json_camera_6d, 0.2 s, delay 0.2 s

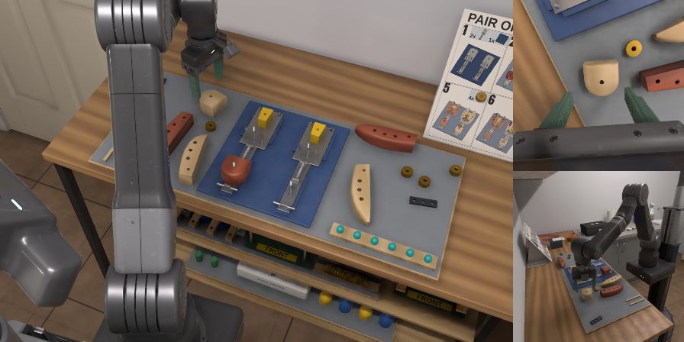R -117 -210 1339, 0 63 78, -59 63 -50, 74. Base. Camera 993, 0 -63 -78
{"arm": {"position": [-0.117, -0.210, 1.339], "rotation": [0.806, 0.460, -0.373, -0.592, 0.629, -0.504], "gripper": 0.074}, "base": [0.000, 0.000, 0.000]}

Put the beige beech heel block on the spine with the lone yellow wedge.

{"arm": {"position": [-0.112, -0.184, 1.357], "rotation": [0.813, 0.452, -0.367, -0.582, 0.634, -0.509], "gripper": 0.074}, "base": [0.000, 0.000, 0.000]}
